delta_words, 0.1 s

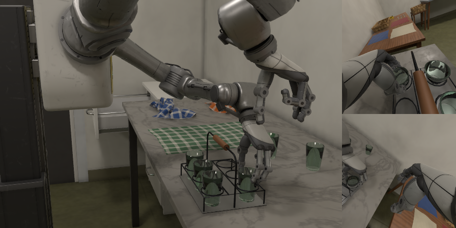R 231 218 783, -1 100 1, 96 0 28, 79, tips 11 4 134, 25 99 136, 7 98 135, -11 43 71. L 213 437 969, -22 97 -13, -49 0 87, 49, tips 13 -18 134, 26 -83 135, 7 -83 135, -11 -47 60. Base. Camera 1319, 0 26 96, 100 0 0

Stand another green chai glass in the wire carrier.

R right 0 open 1t500500500i500500500m500500500r500500499 L right 0 close 9t500497500i500501500m500502500r500500500 B500500500
